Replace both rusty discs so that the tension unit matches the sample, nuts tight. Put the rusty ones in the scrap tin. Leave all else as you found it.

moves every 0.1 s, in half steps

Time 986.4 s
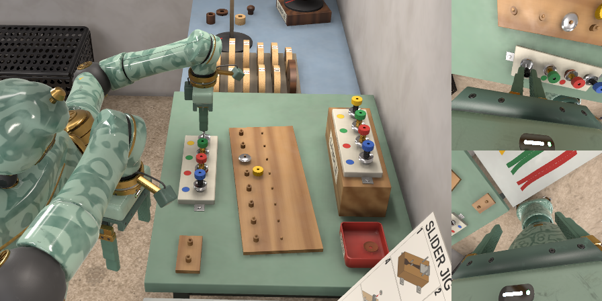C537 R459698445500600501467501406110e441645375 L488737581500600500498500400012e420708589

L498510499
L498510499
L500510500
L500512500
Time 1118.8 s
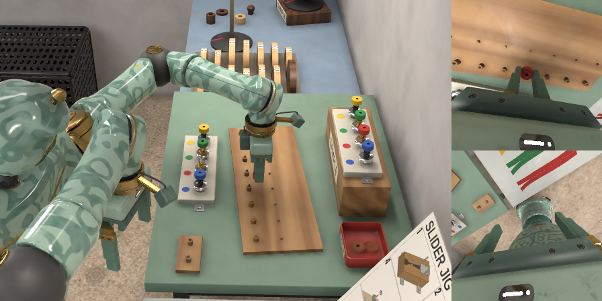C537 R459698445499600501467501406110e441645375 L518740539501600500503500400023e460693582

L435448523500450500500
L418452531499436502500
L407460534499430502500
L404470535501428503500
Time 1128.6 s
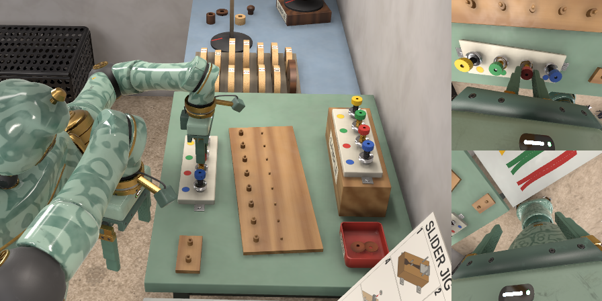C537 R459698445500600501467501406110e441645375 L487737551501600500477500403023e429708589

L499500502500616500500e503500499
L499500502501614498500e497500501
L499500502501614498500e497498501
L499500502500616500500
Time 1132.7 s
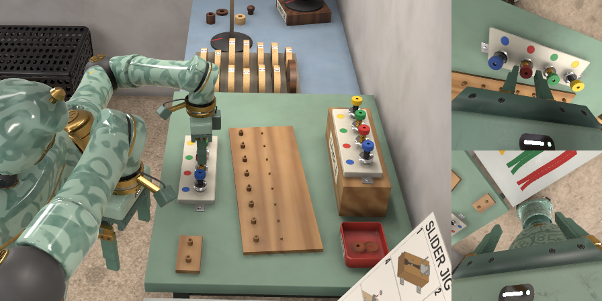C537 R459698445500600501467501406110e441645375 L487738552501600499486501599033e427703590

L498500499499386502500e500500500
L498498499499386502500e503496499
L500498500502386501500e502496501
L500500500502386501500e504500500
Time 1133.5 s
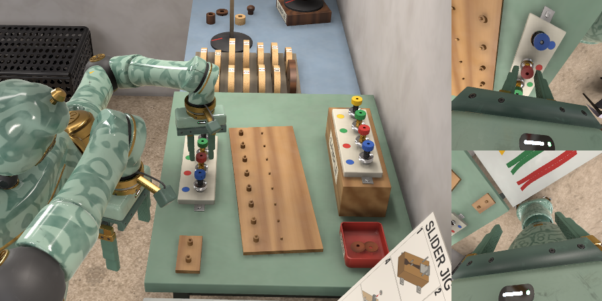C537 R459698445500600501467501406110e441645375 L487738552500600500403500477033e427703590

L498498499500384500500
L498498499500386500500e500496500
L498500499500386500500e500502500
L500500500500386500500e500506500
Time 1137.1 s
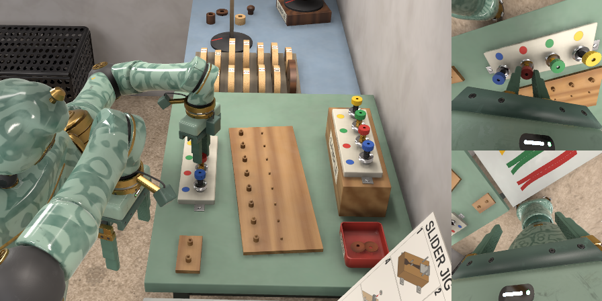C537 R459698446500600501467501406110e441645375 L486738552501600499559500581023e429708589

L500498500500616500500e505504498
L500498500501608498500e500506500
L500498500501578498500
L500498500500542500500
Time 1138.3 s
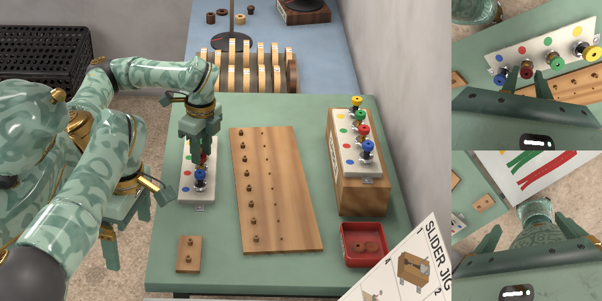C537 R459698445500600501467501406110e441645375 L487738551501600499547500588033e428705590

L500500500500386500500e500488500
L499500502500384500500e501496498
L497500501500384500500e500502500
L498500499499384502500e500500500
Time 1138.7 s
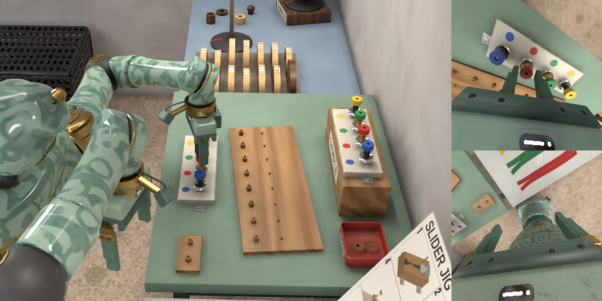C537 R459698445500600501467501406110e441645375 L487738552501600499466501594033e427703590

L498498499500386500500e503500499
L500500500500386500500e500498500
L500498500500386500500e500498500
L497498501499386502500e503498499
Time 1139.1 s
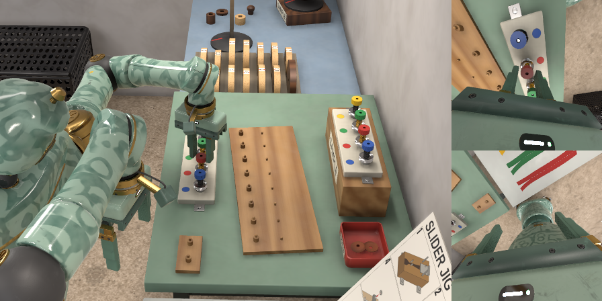C537 R459698445500600501467501406110e441645375 L487738552501600500408501539033e427703590

L498500499499386502500e502504501
L500500500500384500500e500502500
L500498500500384500500e500498500
L497500501500384500500e497498501
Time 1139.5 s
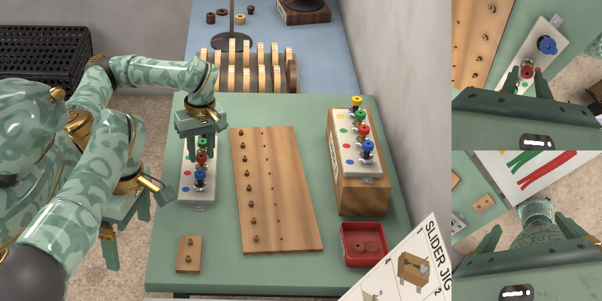C537 R459698445500600501467501406110e441645375 L487738552501600500409501458033e427703590

L500500500499386502500e503498499
L500498500499386502500e499500502
L498498499500384500500e503502499
L498500499500384500500e500504500
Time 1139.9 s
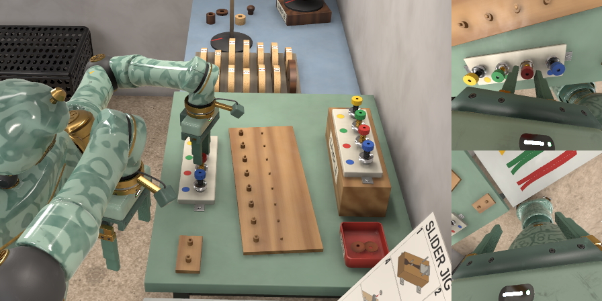C537 R459698445500600501467501406110e441645375 L487738551501600500470500405033e427703590

L498500499500384500500e500502500
L500498500500386500500e503498499
L500498500500386500500e499500502
L500500500497386501500e501498498
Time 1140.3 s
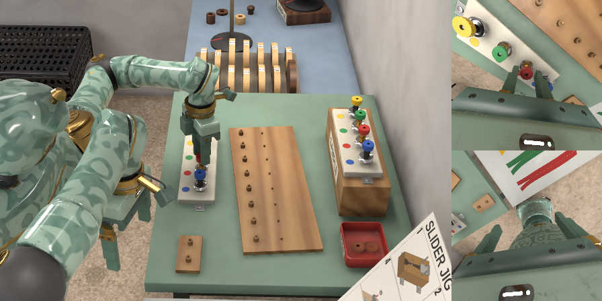C537 R459698445500600501467501406110e441645375 L487738551501600500550499414033e427703590

L497500501498392499500e498500499
L497500501500422500500
L500498500500466500477
L500500500500530500500
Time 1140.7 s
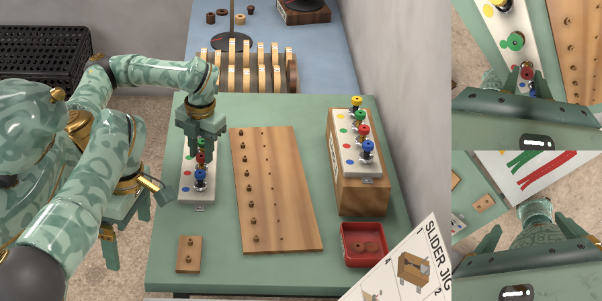C537 R459698445500600501467501406110e441645375 L487738551501600499582499442024e427702590

L500500500500584500500
L498500499500610500500
L498500499500614500500e509530496
L498500499500616500500e505520498
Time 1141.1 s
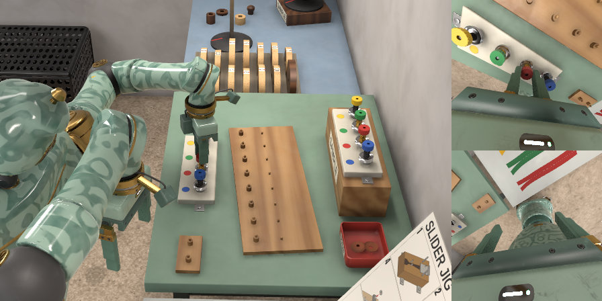C537 R459698445500600501467501406110e441645375 L487738551500600500518500402023e428707590

L498500499501616498500
L498500499499616497500e496506500
L497500501500614500500e497498501
L497500501500614500500e500496500
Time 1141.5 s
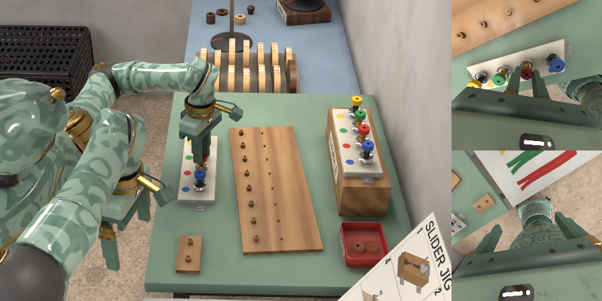C537 R459698445500600501467501406110e441645375 L487738551501600499439500421023e429708589

L497500501500614500500e500498500
L499500502501614498500e497498501
L499500502501614498500
L499500502501614498500e500500500
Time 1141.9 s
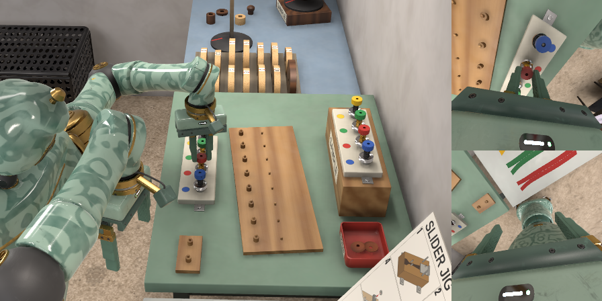C537 R459698445500600501467501406110e441645375 L487738551500600499400500491023e429708589

L499500502501614498500e497498501
L499500502501616498500e500498500
L499500502501616498500e497502501
L499500502499616497500e498504499
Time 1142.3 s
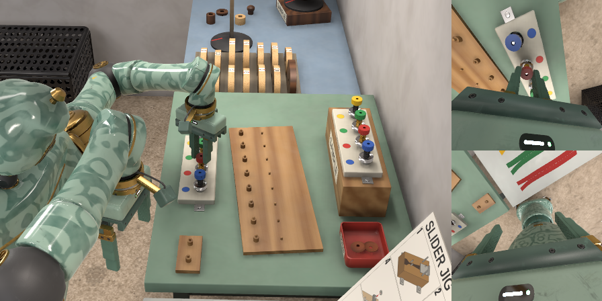C537 R459698445500600501467501406110e441645375 L486738551500600500426500567023e429708590

L499500502499616497500e496504500
L500500500499616497500e501502498
L502500501499614497500e495500502
L502498501499614497500e495500502
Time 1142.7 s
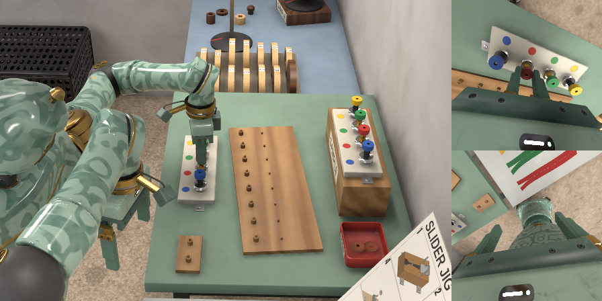C537 R459698445500600501467501406110e441645375 L486738551500600500500500600023e429707590

L500498500499616497500
L500498500499616497500e498506499
L500498500499614497500e501502498
L500498500500614500500
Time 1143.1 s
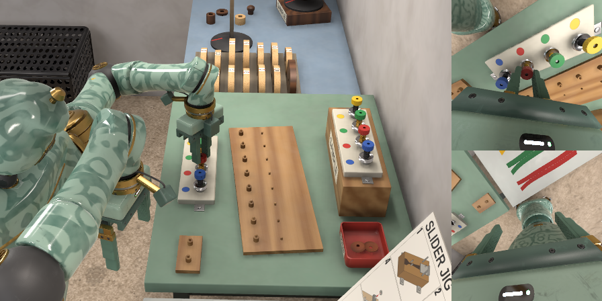C537 R459698445500600501467501406110e441645375 L486738552501600499574500567023e429708589

L501500498500610500500
L501500498499580497500
L501500498498542499500
L501500498498516499500
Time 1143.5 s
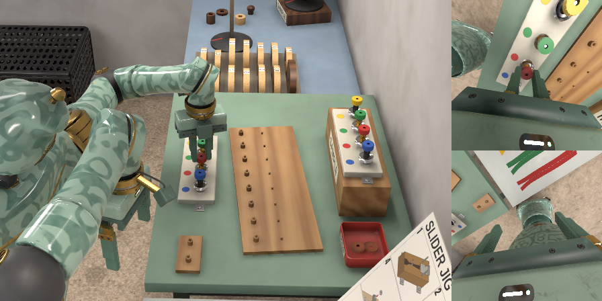C537 R459698445500600501467501406110e441645375 L487738552500600500597500525023e430711589

hold
L501500498500500500500
hold
L500500500500500500500
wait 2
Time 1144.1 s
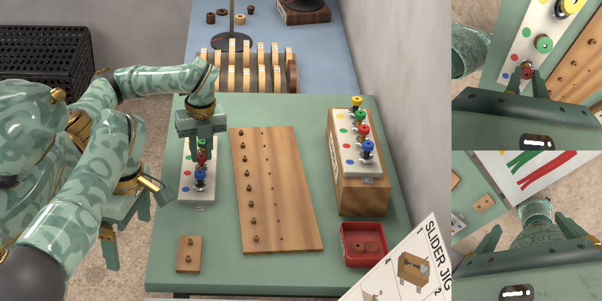C537 R459698445500600501467501406110e441645375 L487738552501600500597500523023e430712589

hold
L500500500500500500500
hold
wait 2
L500500500500490500510
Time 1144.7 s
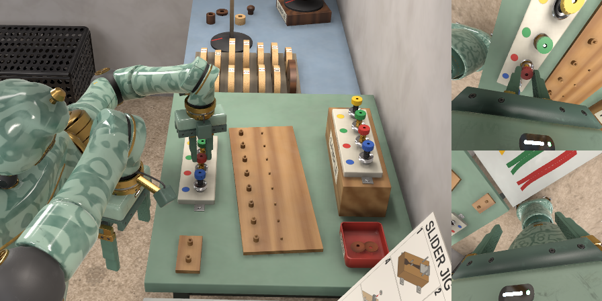C537 R459698445500600501467501406110e441645375 L487738552501600500597500523023e430712589

L500498500500452500500e490478506
L500498500500410500500
L498498499500388500500
L498498499500384500500
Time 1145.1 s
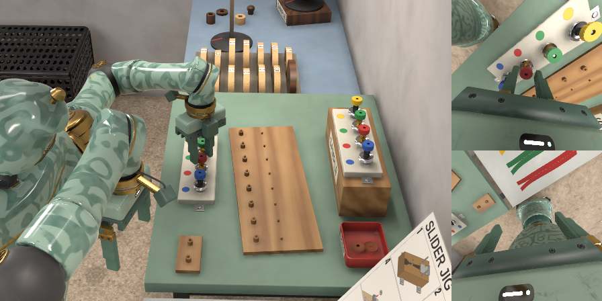C537 R459698445500600501467501406110e441645375 L487738552501600499572500570033e428706590

L500498500500386500500e495482502
L500498500500386500500
L500500500500384500500e496496503
L498500499500386500500
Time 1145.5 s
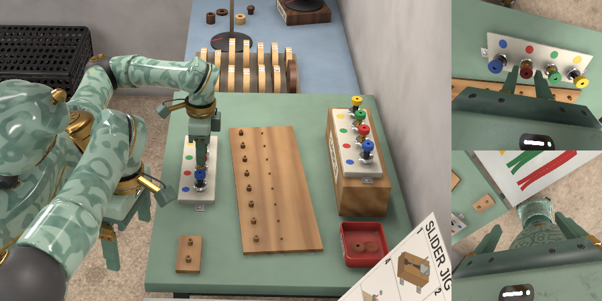C537 R459698445500600501467501406110e441645375 L487738551501600500497501600033e427703590

L497500501500386500500e500502500
L498500499499386502500e500504500
L500498500500386500500e503502499
L500498500500386500500e500498500
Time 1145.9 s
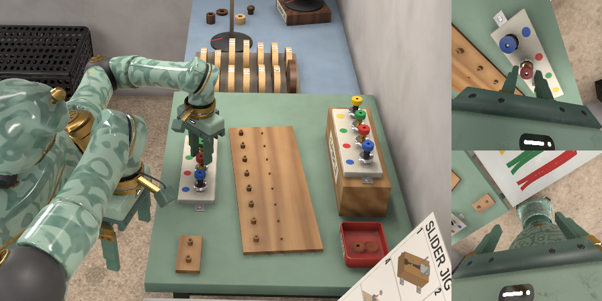C537 R459698445499600501467501406110e441645375 L487738551501600499424501565033e427703590

L500498500500386500500e502502501
L500500500499384502500
L500500500499386502500e499498502
L497500501499386502500e500506500
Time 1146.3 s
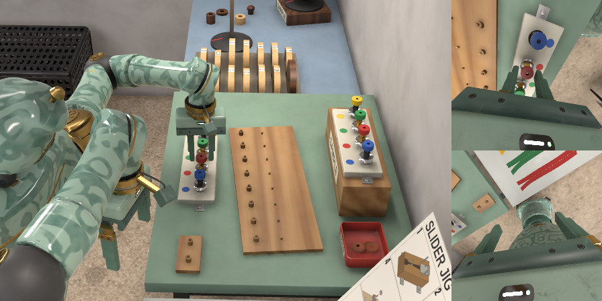C537 R459698445500600501467501406110e441645375 L487738552501600499401501488033e427703590

L498498499500386500500e501504498
L498498499500384500500e500500500
L498500499500386500500e497500501
L500500500499384502500e499504502
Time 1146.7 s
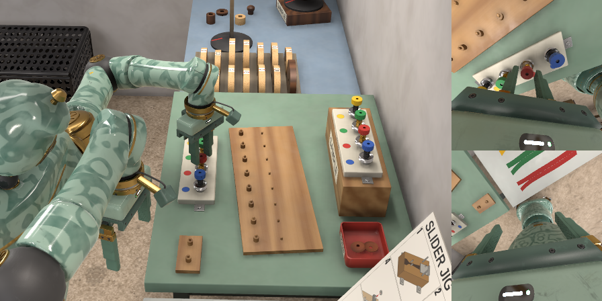C537 R459698445500600501467501406110e441645375 L487738551501600500442500419033e427703590

L499500502499384502500
L500498500500386500500e503496499
L498498499500384500500e497504501
L498500499500386500500e503506499
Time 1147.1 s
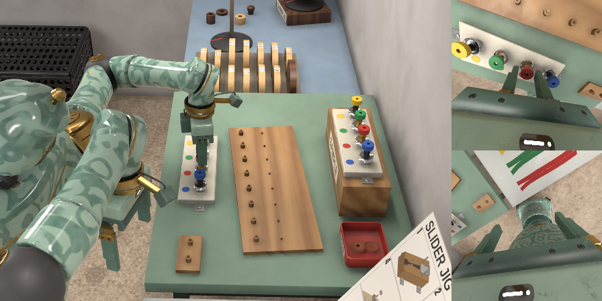C537 R459698445500600501467501406110e441645375 L487738551501600500521499402033e427703590

L500500500499384502500e499500502
L500500500500392500500e503500499
L500498500500424500500
L498498499500466500477
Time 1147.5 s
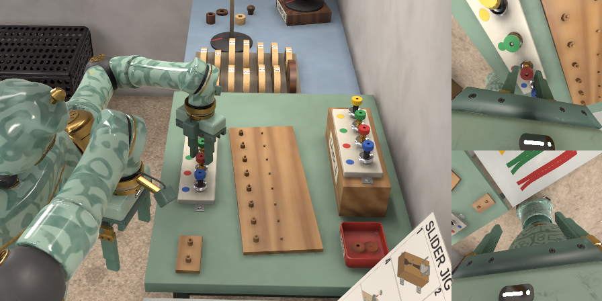C537 R459698445500600501467501406110e441645375 L487738551501600500581499441033e427703590

L498498499500528500500
L498500499500584500500
L498500499498612499500e505530494
L498500499498616499500
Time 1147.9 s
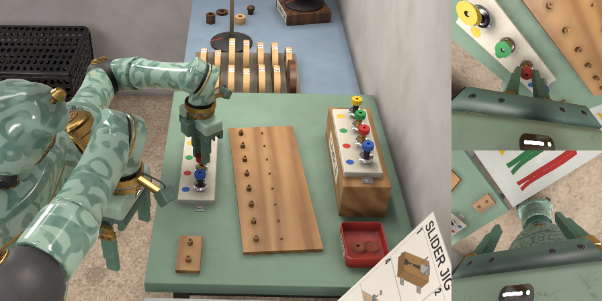C537 R459698445500600501467501406110e441645375 L487738551501600500547499412023e428706590

L498500499500616500500e503520499
L497500501500618500500e500506500
L497500501501616498500e498502499
L497500501501616498500e501502498
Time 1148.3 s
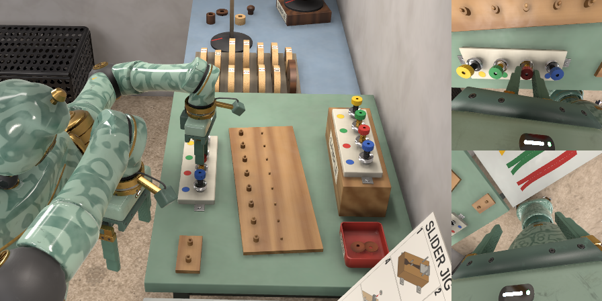C537 R459698445500600501467501406110e441645375 L487738551501600500466500406023e429708589

L497500501500616500500e500502500
L497500501500616500500e500498500
L499498502501614498500e497496501
L499498502501614498500e497500501
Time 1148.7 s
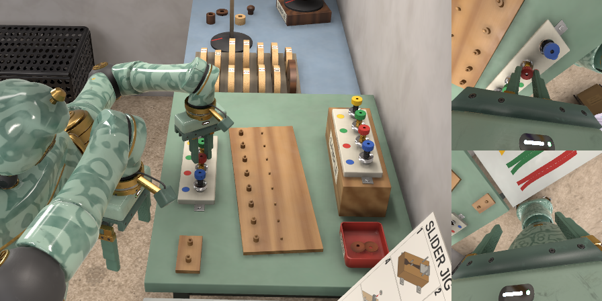C537 R459698445500600501467501406110e441645375 L487738551501600499407500462023e429708589

L499498502501616498500e500498500
L499498502501616498500e497500501
L499498502501616498500e497500501
L498498504499612497500e496500500
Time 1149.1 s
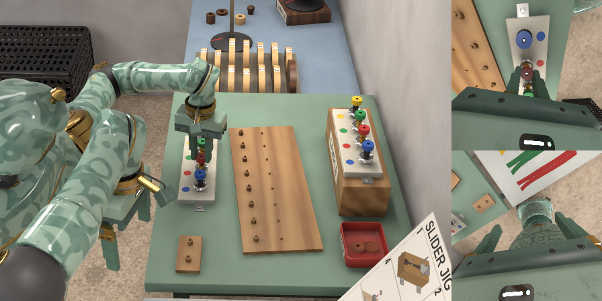C537 R459698445500600501467501406110e441645375 L487738551500600500410500543023e429708589

L499498502499600497500
L499498502499584497500e498502499
L499498502501576498500
L498498499500500500500e503500499
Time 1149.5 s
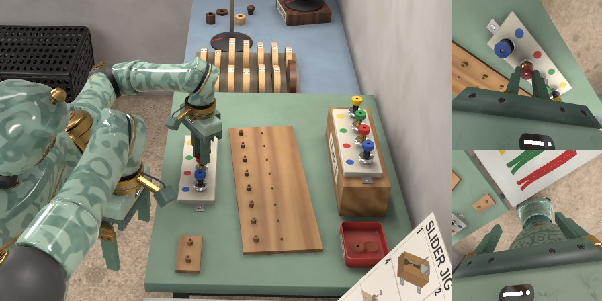C537 R459698445500600501467501406110e441645375 L487738551501600500453501588024e429708589

L498498499
hold
hold
hold
L499498502500502500500
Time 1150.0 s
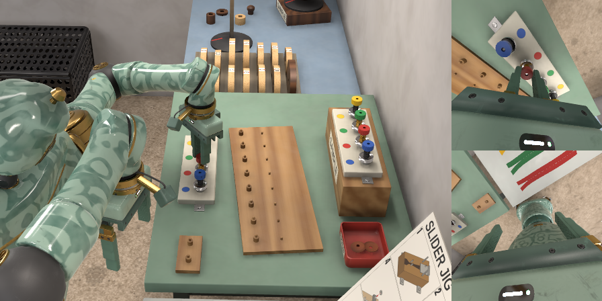C537 R459698445500600501467501406110e441645375 L486738551500600499442501582023e429708589

L499498502500518500500
L499498502500538500500e496494503
L499498502501550498500
L497498501501550498500
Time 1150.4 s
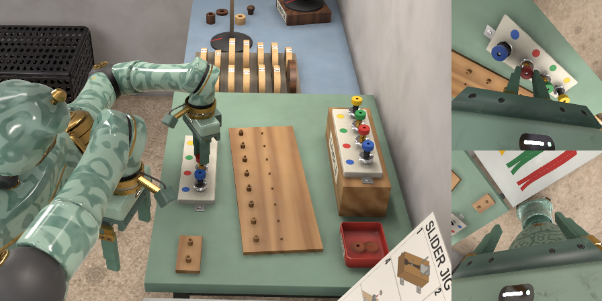C537 R459698445500600501467501406110e441645375 L487738551501600500464501593024e429708589

L497498501500532500500
L497500501500514500500
hold
hold
